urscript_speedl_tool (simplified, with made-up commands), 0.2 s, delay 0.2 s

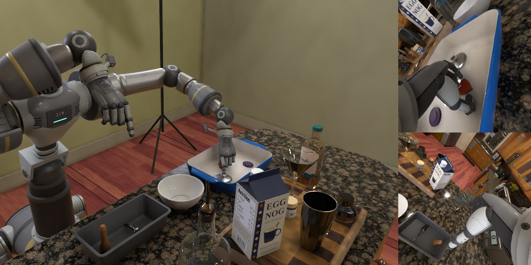R -182 357 738, 0 100 0, 78 0 -62, 61, tips 13 -11 103, 13 89 104, 5 36 63, -9 34 55, -18 33 51. L 115 714 1144, 1 100 -1, -7 1 100, 28, tips 13 -12 90, 13 -67 91, 5 -36 62, -8 -34 56, -18 -33 50. Camera 718, 2 44 90, 100 -3 0

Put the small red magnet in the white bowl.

right: speedl(in_tool([0.000, 0.000, 0.000, 0.00, 0.00, 0.00]), a=5)
right: rq_move(63)
right: set_thumb([0.000, 0.000, 0.000])
right: set_index([0.000, 0.000, 0.000])
right: set_middle([0.000, 0.000, 0.000])
right: set_ring([0.000, 0.000, 0.000])
right: set_little([0.000, 0.000, 0.000])
left: speedl(in_tool([0.001, -0.004, 0.001, 0.00, 0.00, 0.00]), a=5)
left: rq_move(190)
left: set_thumb([0.000, -0.005, 0.000])
left: set_index([0.000, 0.009, 0.000])
left: set_middle([0.000, 0.000, 0.000])
left: set_ring([0.000, 0.000, 0.000])
left: set_little([0.000, 0.000, 0.000])
